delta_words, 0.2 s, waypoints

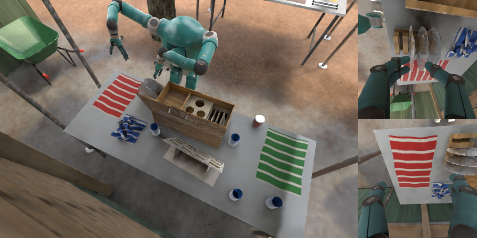R -509 1018 1160, -9 98 -17, 90 1 -43, 126, tips 0 -75 146, 12 74 147, -12 74 147. L -213 1114 1027, -32 95 -5, -37 -17 -91, 30, tips 0 24 146, 12 -23 147, -12 -23 146. Base. Camera 1382, -3 87 49, 100 3 0

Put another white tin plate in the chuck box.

R right 0 tipaway 0 L left 34 down 18 away 26 cw 4 close 1t500500500i500500500m500500500
